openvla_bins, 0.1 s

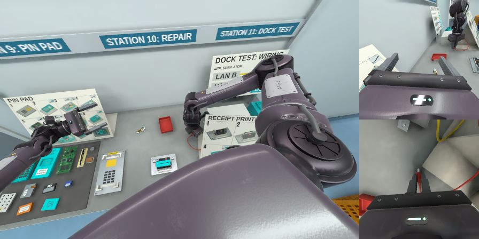R 87 85 740, 12 47 87, 60 66 -44, 11. L -397 -25 590, 81 -45 39, 55 81 -20, 110. Base. Camera 687, 0 -56 -83

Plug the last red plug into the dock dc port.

131 113 119 128 125 125 0 128 128 128 128 128 128 255 128 128 128
